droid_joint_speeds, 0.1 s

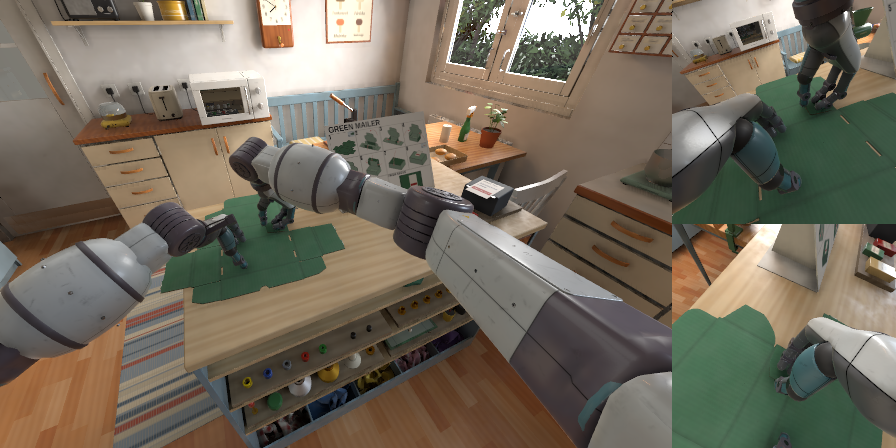R joints 98 17 -72 65 53 -96 134, 917 -50 34, 16 40 -90, 7 -91 -40, 14, tips 22 40 153, 30 75 154, 6 75 153. L joints 82 37 -64 99 40 -62 65, 820 51 25, 5 -31 -95, -100 -2 -5, 82, tips 22 -8 153, 30 -109 155, 6 -111 154. Torso joints 459. Base. Head -19 38. Camera 205 -29 550, 75 -26 -61, -33 -95 0

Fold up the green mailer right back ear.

[0.15, 0.11, 0.16, 0.20, 0.07, -0.28, -0.04, 0.86, 0.000, 0.000, 0.000, 0.000, 0.000, 0.000, 0.000, 0.000, 0.000, 0.00, 0.00, 0.00, 0.01, -0.01, -0.01, 0.01, 0.31, 0.000, 0.000, 0.000, 0.000, 0.000, 0.000, 0.000, 0.000, 0.000, 0.001, 0.000, 0.000, 0.00, 0.00, 0.00]
